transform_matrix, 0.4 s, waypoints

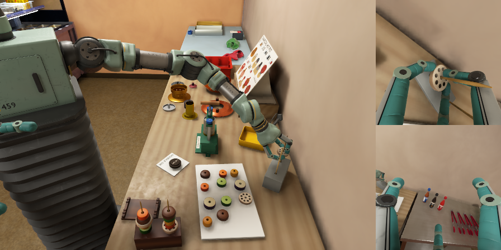R 498 -12 507, 63 77 -7, 76 -63 -14, 142, tips 0 -82 147, 71 41 147, -71 41 147. L 420 803 112, 42 50 -76, 66 40 63, 31, tips 0 19 142, 27 2 142, -25 5 140. Base. Camera 886 129 764, -73 38 -57, 47 88 -2
right matrix: 0.150 0.763 0.628 0.498 -0.035 -0.631 0.775 -0.012 0.988 -0.138 -0.068 0.507; gripper: 0.142; thumb: 0.000 -0.082 0.147; index: 0.071 0.041 0.147; middle: -0.071 0.041 0.147
left matrix: -0.617 0.664 0.422 0.420 0.770 0.400 0.497 0.803 0.161 0.632 -0.758 0.112; gripper: 0.031; thumb: 0.000 0.019 0.142; index: 0.027 0.002 0.142; middle: -0.025 0.005 0.140
base: 0.000 0.000 0.000

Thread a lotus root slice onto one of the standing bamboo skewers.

right matrix: 0.152 0.763 0.628 0.500 -0.032 -0.632 0.775 -0.008 0.988 -0.138 -0.071 0.506
left matrix: -0.606 0.683 0.407 0.417 0.779 0.406 0.478 0.800 0.162 0.607 -0.778 0.074; gripper: 0.016; thumb: 0.000 0.012 0.139; index: 0.003 -0.002 0.135; middle: -0.005 -0.003 0.135
